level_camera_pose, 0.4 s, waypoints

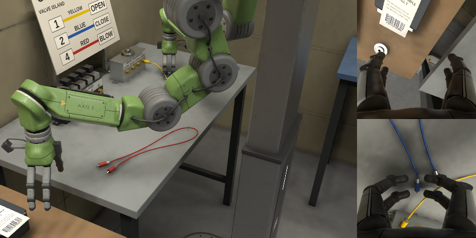R -17 815 1754, 0 100 0, 1 0 -100, 28, tips 19 -22 131, 18 22 130, -18 22 130, -18 -22 131. L -315 730 850, 0 100 0, -2 0 100, 126, tips 18 74 147, 18 -74 147, -18 -74 147, -18 74 147. Base. Camera 836, 2 52 85, 100 -3 0
R496704689500600500501500400028t500500500i500500500m500500500r500500500 L421682463500600500498500600126t500500500i500500500m500500500r500500500 B500500500

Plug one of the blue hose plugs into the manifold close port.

R496708692500600500491500400018t500505498i500493498m500493498r500507498 L421683463
